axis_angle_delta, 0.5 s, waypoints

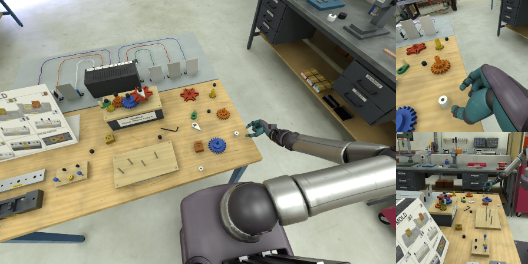R 457 -201 57, 24 66 -71, 94 -34 0, 21, tips 15 22 124, 15 72 125, 6 43 74, -10 40 66, -22 39 60. Base. Camera 9 139 836, 53 -9 -85, -17 -99 0

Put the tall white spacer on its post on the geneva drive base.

position: 1.4 4.7 -4.5; rotation: 0.34 0.03 -0.94 0.3; thumb: 0.0 -0.1 0.0; index: -0.1 0.0 0.0; middle: 0.0 0.0 0.0; ring: 0.0 0.0 0.0; little: 0.1 -0.1 0.0
base: 0.0 0.0 0.0
